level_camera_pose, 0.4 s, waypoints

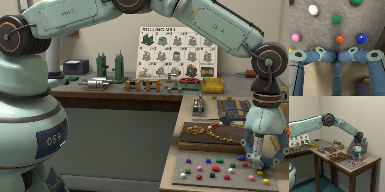R 269 364 738, -1 100 0, 53 1 85, 6, tips 0 -12 133, 9 6 133, -9 6 132. Camera 367, 0 25 97, 100 1 0
R567591435499600500553501585006t500500500i500500500m500500500

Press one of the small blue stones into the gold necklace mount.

R566585438499600500553501585000t500505497i494496495m505497496
